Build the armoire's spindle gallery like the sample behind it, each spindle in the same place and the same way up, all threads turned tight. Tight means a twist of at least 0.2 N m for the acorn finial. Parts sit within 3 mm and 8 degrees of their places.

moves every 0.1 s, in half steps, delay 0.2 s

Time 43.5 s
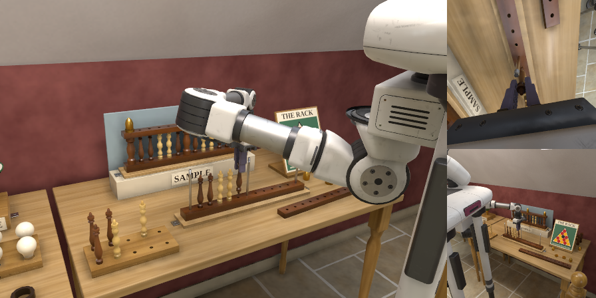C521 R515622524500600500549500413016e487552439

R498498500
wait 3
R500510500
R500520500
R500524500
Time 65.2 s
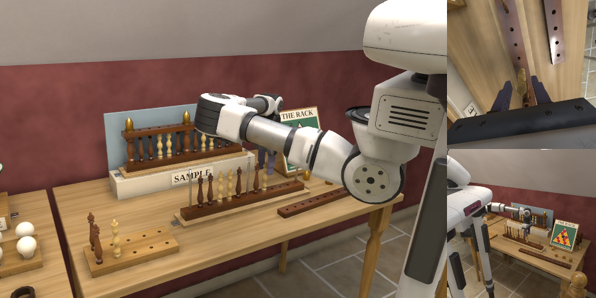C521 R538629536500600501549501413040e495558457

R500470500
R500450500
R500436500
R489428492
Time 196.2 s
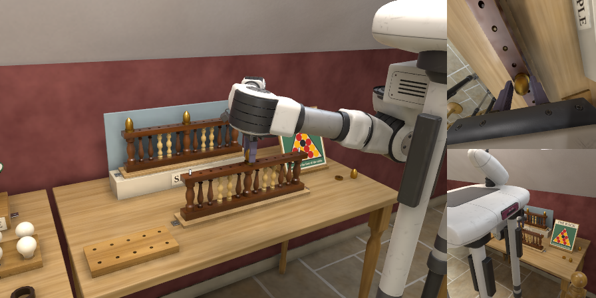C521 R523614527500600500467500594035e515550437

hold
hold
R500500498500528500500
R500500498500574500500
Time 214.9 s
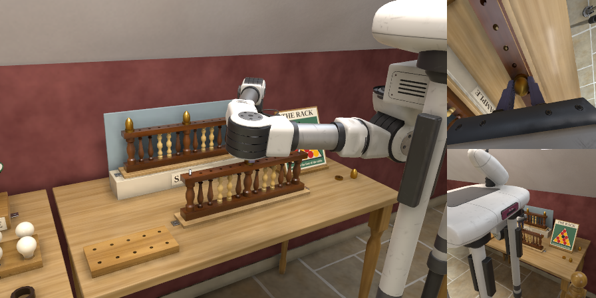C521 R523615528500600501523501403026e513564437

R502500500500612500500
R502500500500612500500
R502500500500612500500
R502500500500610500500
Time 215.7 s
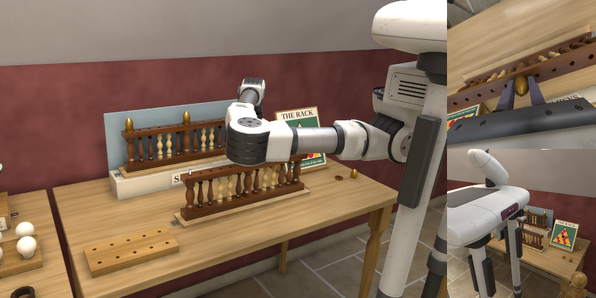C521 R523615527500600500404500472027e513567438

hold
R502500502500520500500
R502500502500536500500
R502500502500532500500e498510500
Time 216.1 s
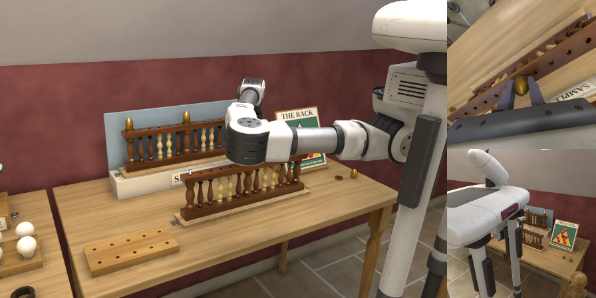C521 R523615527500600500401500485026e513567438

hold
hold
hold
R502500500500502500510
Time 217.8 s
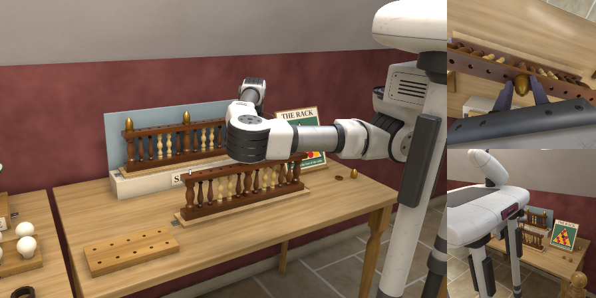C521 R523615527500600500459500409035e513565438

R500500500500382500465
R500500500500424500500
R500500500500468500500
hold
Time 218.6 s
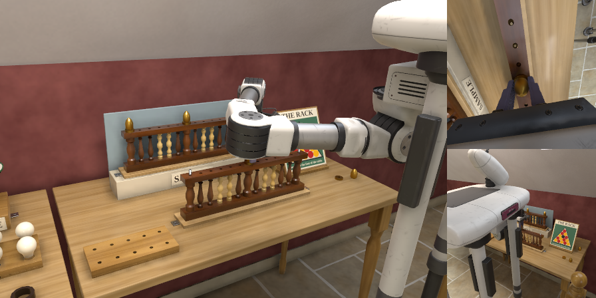C521 R523615528500600500555500416026e513563438

R500500500500586500500
R500500500500612500500
R502500500500618500500
R500500500500618500500e500512502
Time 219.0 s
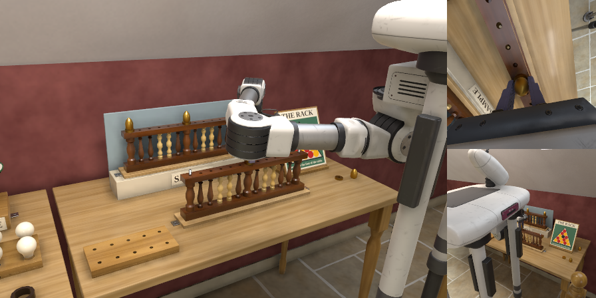C521 R523615527500600500530500405027e513564437

R502500500500616500500
R500500500500616500500
R500500500500618500500
R502500500500618500500
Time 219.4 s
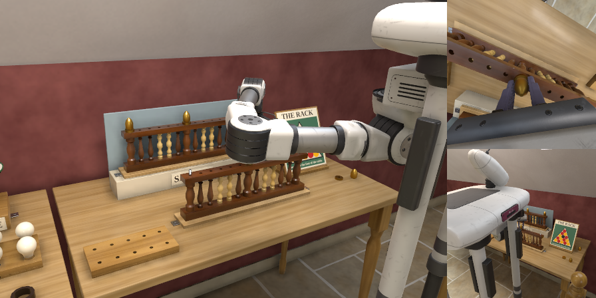C521 R523615527500600500452500412027e513566438

R502500502500610500500
R502500502500572500500
R502500502500532500500
hold
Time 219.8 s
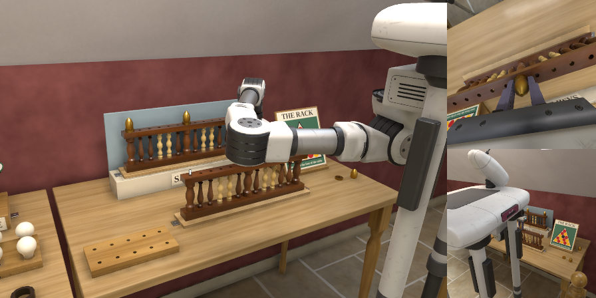C521 R523615527500600500404500472027e513567438

hold
R502500502500500500524
hold
hold
hold
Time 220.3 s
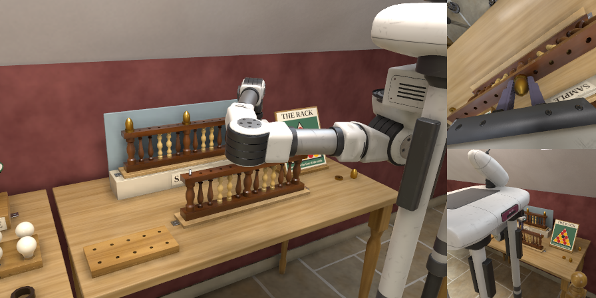C521 R523615527500600500401500485026e513567438

hold
hold
R500496498
R500480498
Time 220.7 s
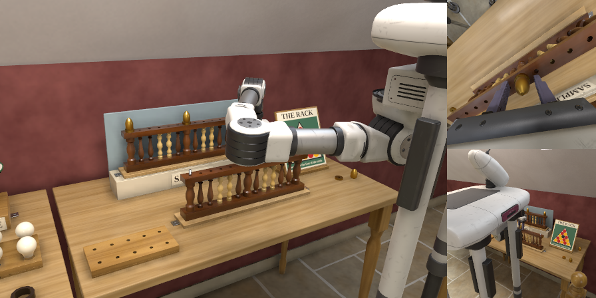C521 R523615528500600500401500485050e513567438

R500460500500500500504
R500440502
R505434505500498500500
R534438521500488500500
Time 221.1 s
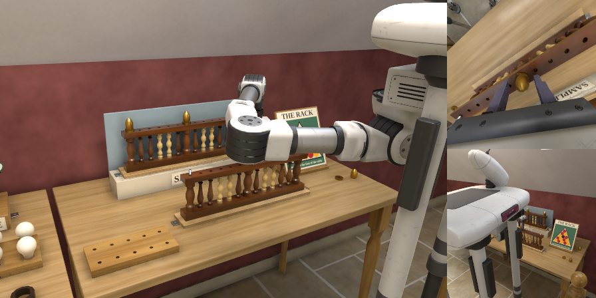C521 R523612527500600500401500485050e513565438

R566452537500478500500
R592476553500472500500
R599498558500470500500
R601512558500468500500
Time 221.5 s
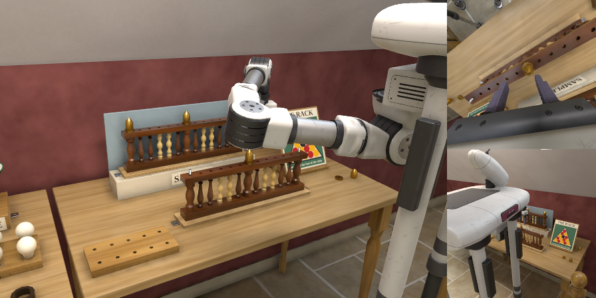C521 R529599531500600500402500478054e512558444

R600518556500468500500
R600522556500468498500
R599524558502468498500
R597524557502468500500
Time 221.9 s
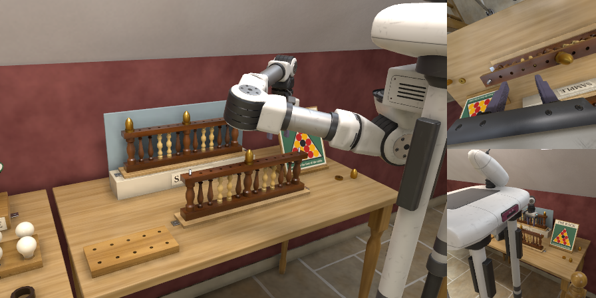C521 R550600542499600500410499457054e513553461

R598526555500470500500
R600526556500470498500
R600526556500468500500
R598526555502468500500
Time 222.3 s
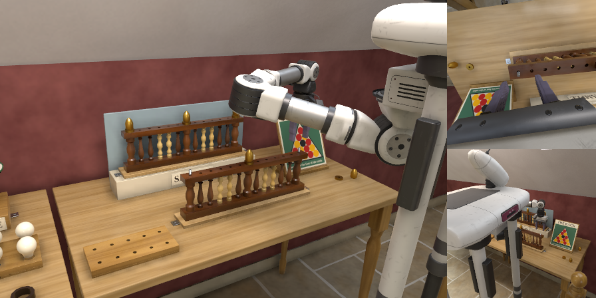C521 R570605554499600500421499439054e516551481

R598528555502470500500
R596534555502470498500
R594542555500470500500
R588554550500472500500
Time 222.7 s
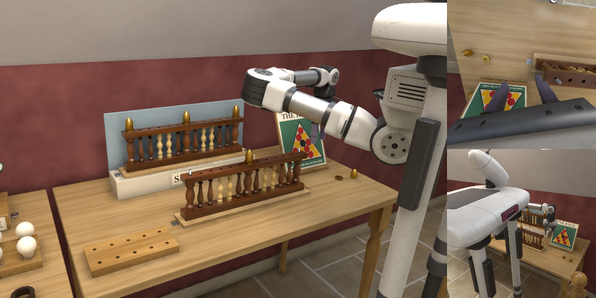C521 R590611565499600500436500423054e525551501

R582566547500474500500
R571580540502478498500
R560592534502482500500
R543600524502486500500
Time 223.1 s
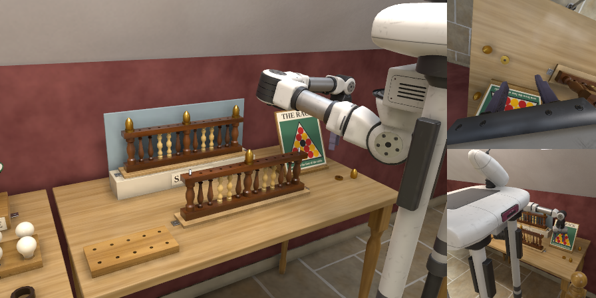C521 R608621575499600499453499412054e538555519

R530602516502490500500
R515586508
R508564503500498498500
R502532500
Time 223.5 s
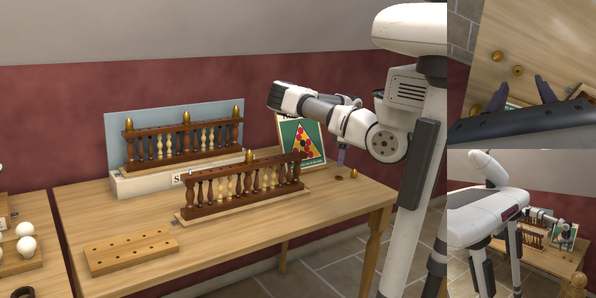C521 R618641581499600500463500407054e547565528

R500512500
hold
hold
R497512506
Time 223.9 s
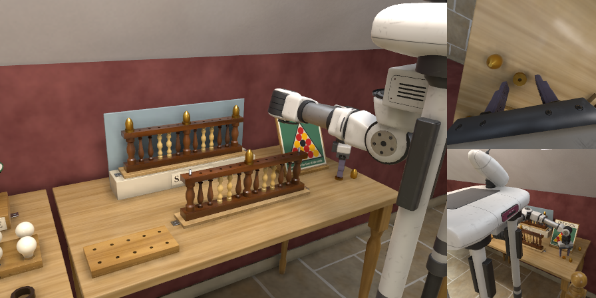C521 R619649581500600500463500407054e548569529

R497524510
R497534508
R499534504
R500522500
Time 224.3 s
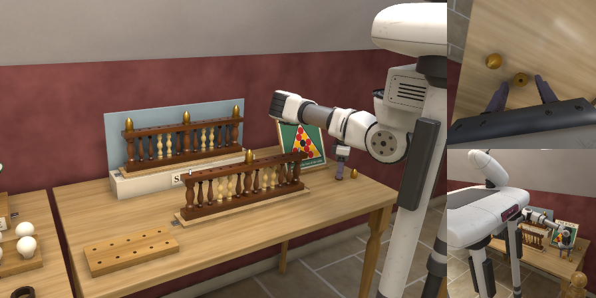C521 R618653582500600500464500407054e548571529

hold
hold
R500502500500500502460
R500502500500500502460
R500502500500500500460
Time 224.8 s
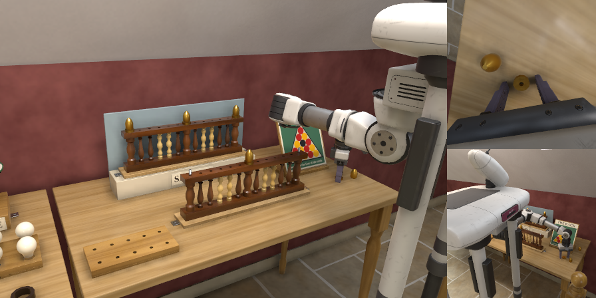C521 R618656583500600500464500407054e549573530

hold
R500504500500500500460
R500502498500502500469
R500500500
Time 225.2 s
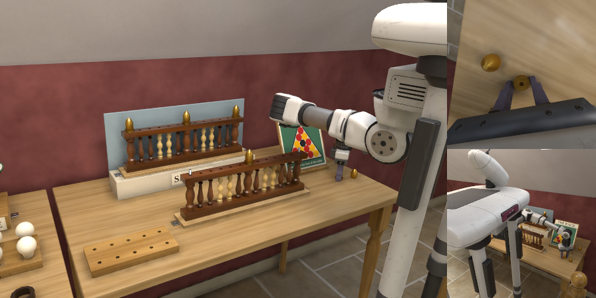C521 R618656583500600501464501407031e549573530

R500484500
R498460500
R494428497
R489406494
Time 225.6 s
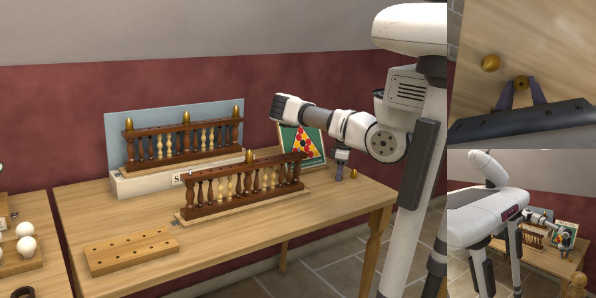C521 R618655583500600500463500407031e549573530

R477396489
R466396483
R451404475
R440414468
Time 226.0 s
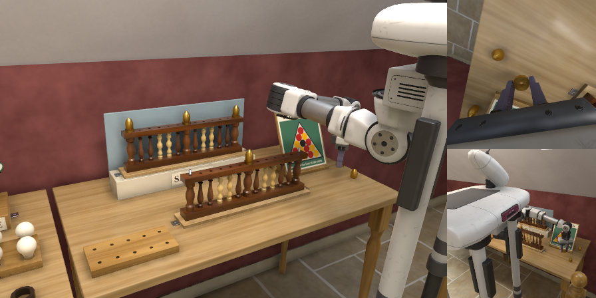C521 R616638581500600501463501407031e545563527

R427428460
R419440457
R411454454498498500500
R408462451
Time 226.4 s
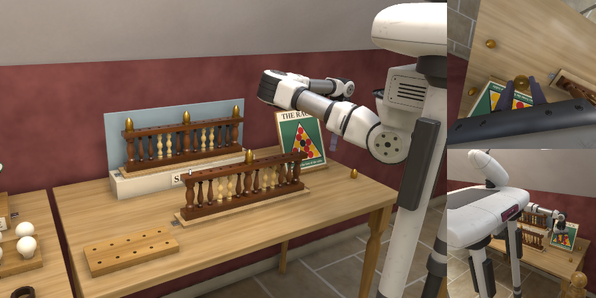C521 R604620575500600501463501407031e536553516

R406468449
R406472447
R406478449
R410484452
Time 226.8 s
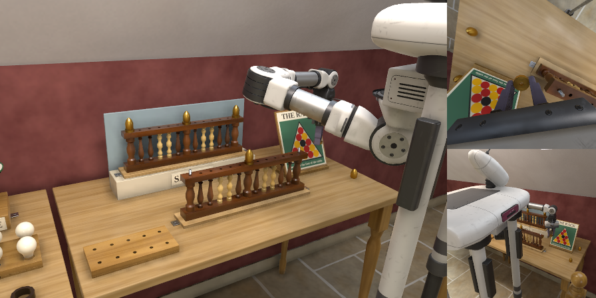C521 R586612565500600500463501407031e524549499

R429494460
R451502473
R476506487
hold
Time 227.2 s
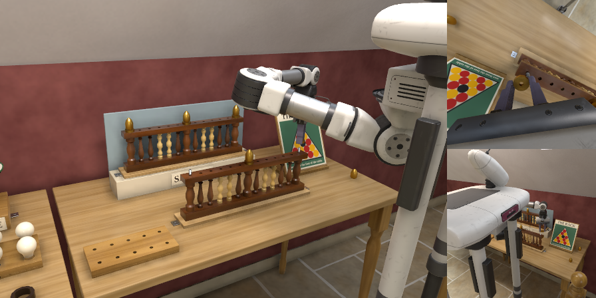C521 R568609556500600500463500407031e517548481

hold
hold
R508502499
R515506496
R519508492
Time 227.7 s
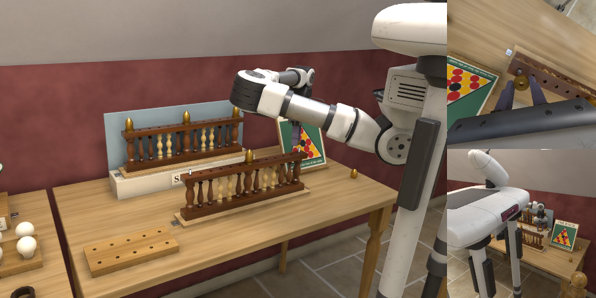C521 R565610554500600500463500407031e516549478

R517508492
R511508495
R504508499
R500512500
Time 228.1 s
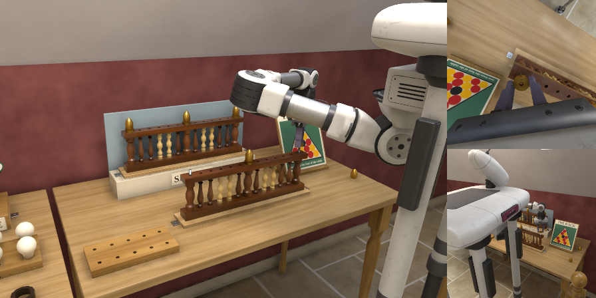C521 R568611553500600500463500407031e516549479

R500514502
hold
hold
R500502502
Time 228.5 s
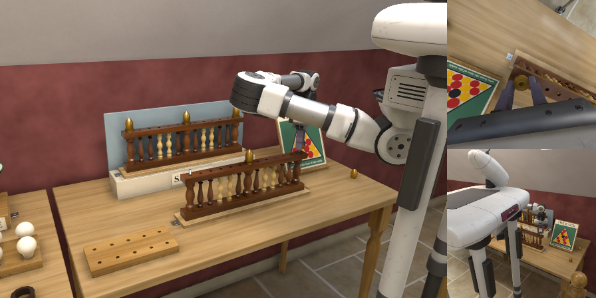C521 R569613553500600500463500407031e516550479

R500498502
R500496502
hold
R498500500
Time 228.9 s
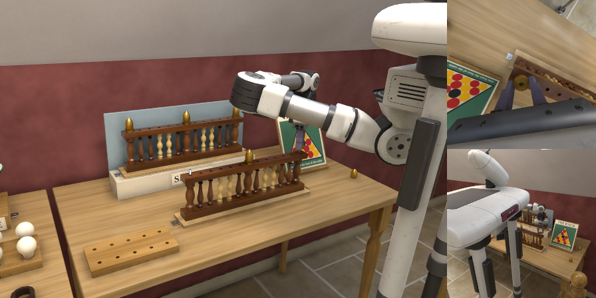C521 R569613553500600500463500407031e516550479

R498506500
R498506502
R498502502
R498498500
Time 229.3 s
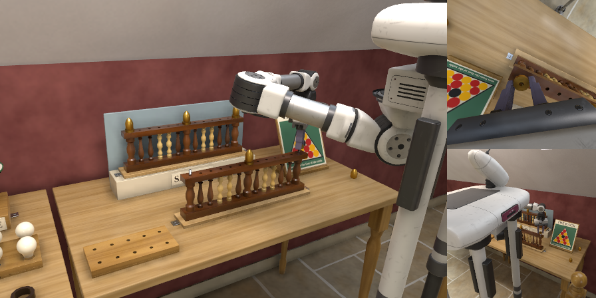C521 R569613553500600500463500407031e516550479

R499498496
R501500496
R503500496
R504500497
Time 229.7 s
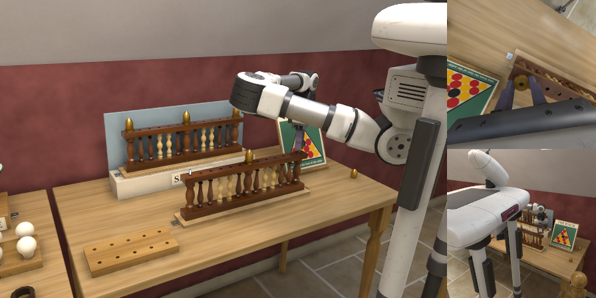C521 R568613553500600500463500407031e516550479

R506500499
R506500501
R506500503
R501500504
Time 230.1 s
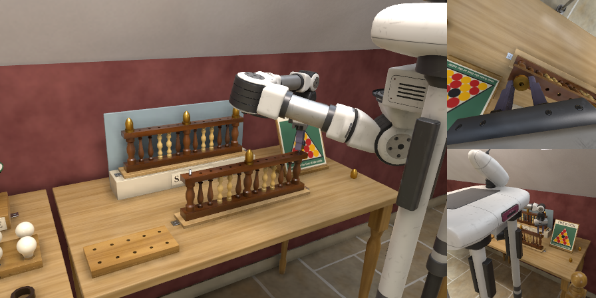C521 R569613553500600501463500407031e516550479

R499500504
R497500504
R496500501
R498502500502500500500
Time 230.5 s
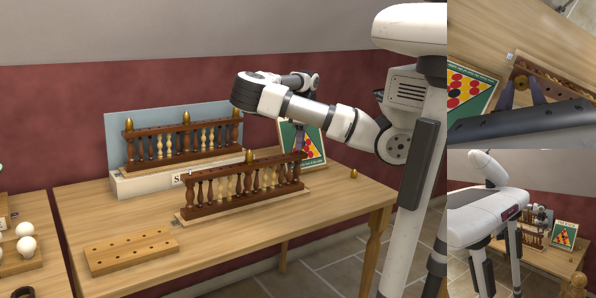C521 R569613553500600500463500407031e516550480

R502504498
R502504498
hold
hold
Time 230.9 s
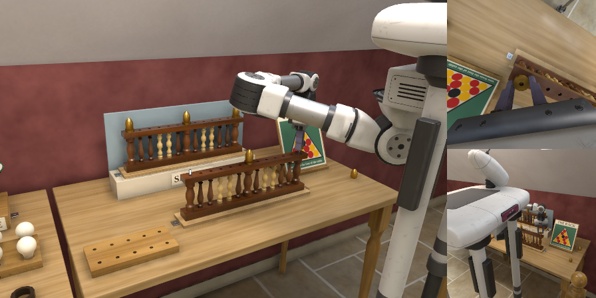C521 R569614553500600501463500407031e516550479

hold
R500506498504500499500
R500510498511500495500
R500512498513500496500
R501510496509500495500
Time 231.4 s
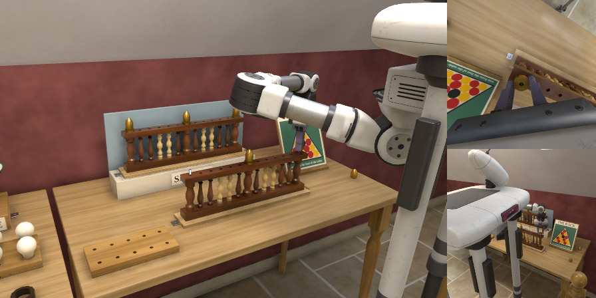C521 R569614553500600501463501407031e516550479

R501510496
R501510496
R500510498492500503500
R502508498483500506500
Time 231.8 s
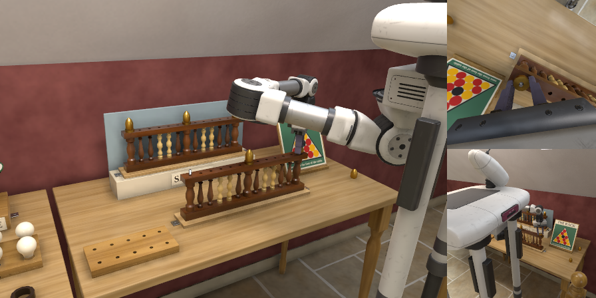C521 R568616553503600509464509407031e514553474

R502506500485500506500
hold
hold
hold
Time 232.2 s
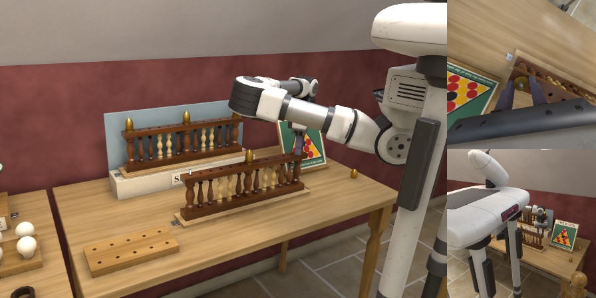C521 R569618553500600501463501407031e516552479

hold
R500502500500500500519
hold
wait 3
R500502498
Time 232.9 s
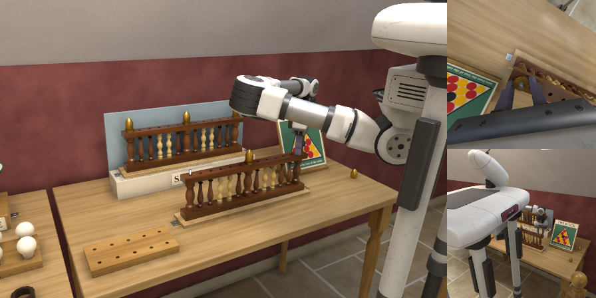C521 R569618553500600500463500407031e516552480

R500498498
R500484500
R502466502500498500500
R515448508500486500500
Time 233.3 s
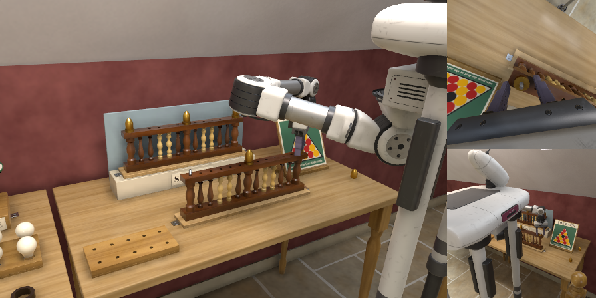C521 R569618553500600500463500407050e516552480

R534448517500468500500
R561476530500446500500
R581512541500428500500
R591534546500418500500
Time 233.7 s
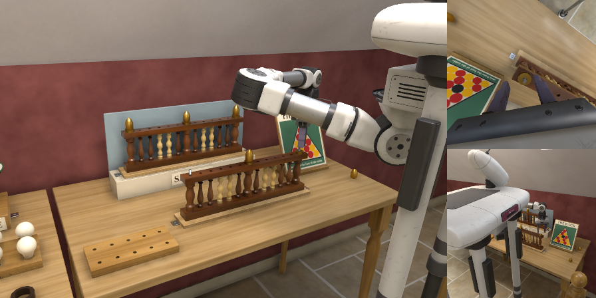C521 R572609554500600501473500404050e518547482

R593540545500416500500
R591542542500416500500
R591542544502416500500
R591542544502416500500
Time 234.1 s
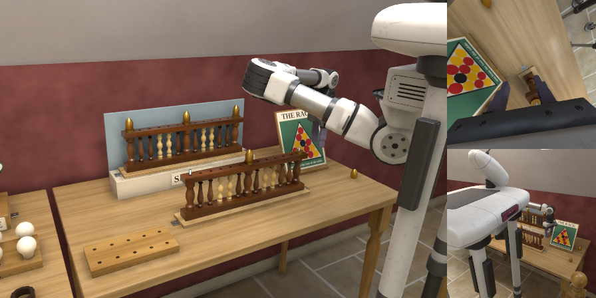C521 R589614563499600500526500403050e526544499

R591540544502416500500
R591540544502416500500
R591542544502418500500
R589544542502418500500
